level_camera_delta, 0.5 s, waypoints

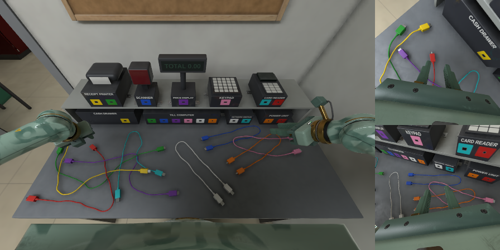R 333 432 308, -36 73 58, 85 -1 53, 35. L -427 518 316, -23 91 35, 82 -1 57, 33. Base. Head 0 53. Camera 628, 0 80 60, 100 0 0

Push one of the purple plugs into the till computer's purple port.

R501500500 L440504480524445527500
